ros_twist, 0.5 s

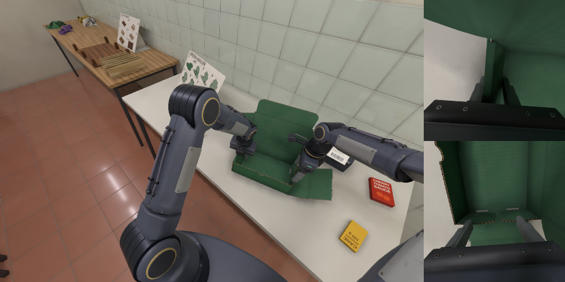R 534 -127 84, -2 9 -100, 100 -2 -2, 86. L 563 111 21, 20 0 -98, -2 -100 0, 30. Base. Camera 43 33 684, 61 28 -74, 42 -91 0

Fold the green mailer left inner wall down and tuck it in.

right_twist: {linear: {x: 0.000, y: 0.001, z: 0.000}, angular: {x: 0.00, y: 0.00, z: 0.00}}
right_gripper: {position: 0.086}
left_twist: {linear: {x: 0.000, y: 0.010, z: -0.001}, angular: {x: -0.01, y: -0.01, z: 0.00}}
left_gripper: {position: 0.006}
cmd_vel: {linear: {x: 0.000, y: 0.000}, angular: {z: 0.000}}
